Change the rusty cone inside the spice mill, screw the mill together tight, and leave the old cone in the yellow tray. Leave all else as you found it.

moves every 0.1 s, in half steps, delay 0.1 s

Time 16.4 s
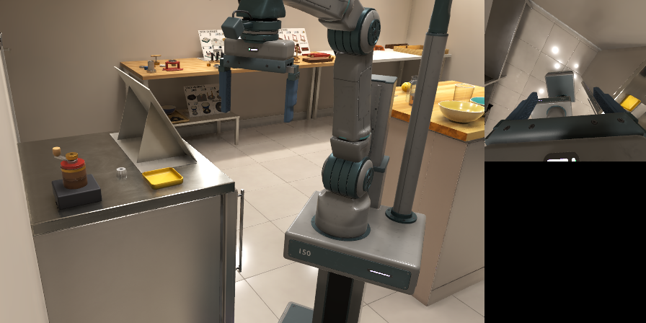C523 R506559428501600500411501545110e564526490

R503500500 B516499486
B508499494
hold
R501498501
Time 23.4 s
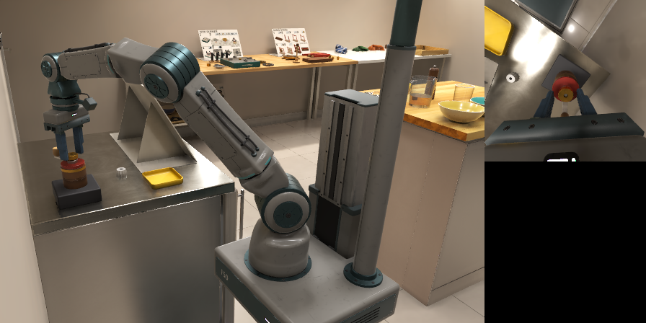C523 R393614510500600500461500408044e467547461

hold
hold
R500500500500500500460
R500500500500500500460
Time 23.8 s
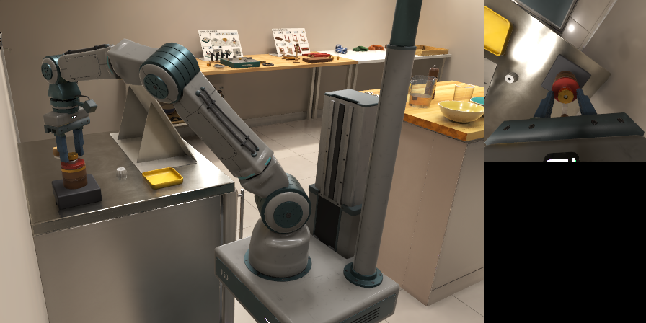C523 R393615509500600500461500408029e466547461

R501500502500502500471
hold
hold
hold
R501500502500456500500
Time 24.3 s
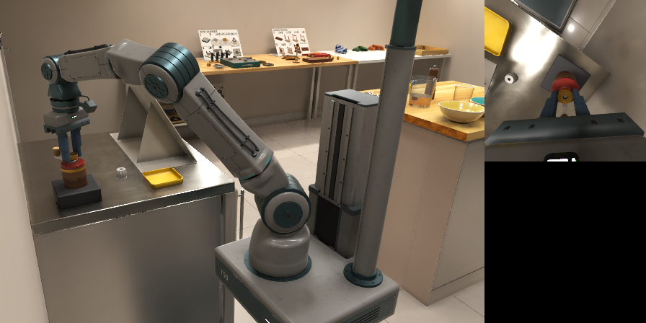C523 R393615509500600500461500408029e466547461

R501500502502410501500
R502500501502386499500
R502498501502386499500
R500498500501386498500
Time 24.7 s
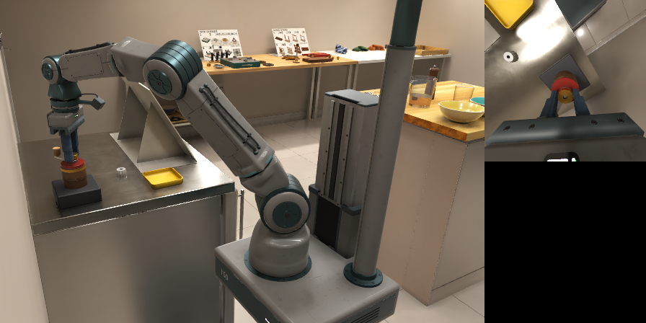C523 R393615509500600500509500400029e468546464

R500498500500384500500
R500498500502384501500
R502498501502386501500
R502498501502386501500
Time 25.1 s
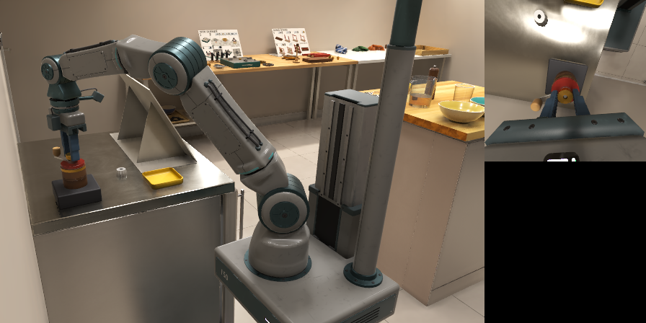C523 R393615510500600500578500437029e470544468

R502498501502386501500
R502498501502386501500
R502498501502386501500
R502498501500386500500
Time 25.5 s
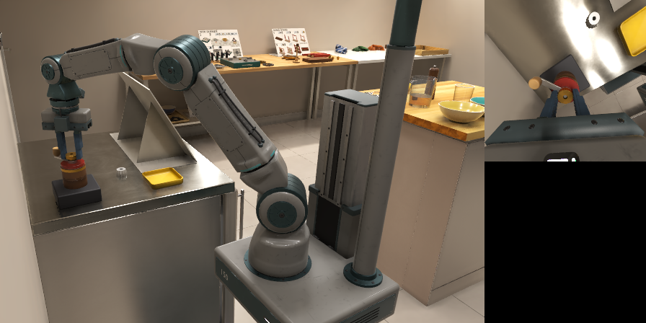C523 R393615510500600500598500522029e472543473

R502498501500386500500
R502498501500386500500
R502498501502386499500
R502498501502386499500
